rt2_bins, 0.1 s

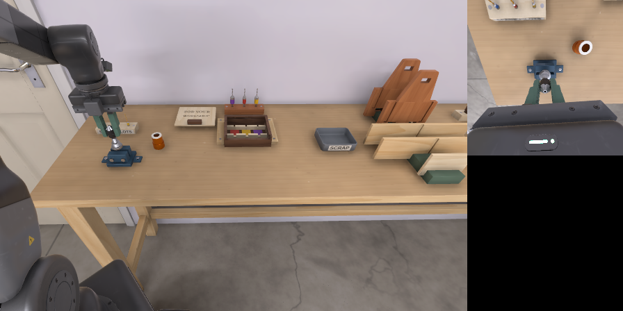R 424 -261 967, 1 0 -100, -61 -79 0, 21. Base. Camera -192 -136 1362, 54 -51 -67, -68 -73 1

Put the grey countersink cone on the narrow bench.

0 127 127 140 128 128 116 230 128 128 128
